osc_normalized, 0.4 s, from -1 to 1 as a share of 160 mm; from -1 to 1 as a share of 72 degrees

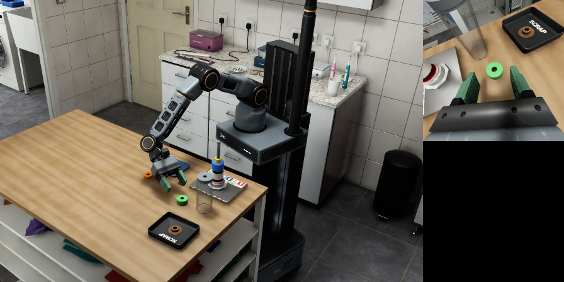R 599 181 61, 0 87 -50, 100 0 -1, 60. Base. Camera 1338 1299 1001, -55 -68 -49, -79 62 3

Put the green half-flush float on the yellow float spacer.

[0.000, 0.059, -0.053, 0.002, 0.002, 0.004, -0.28, 0.000, 0.000, 0.000]
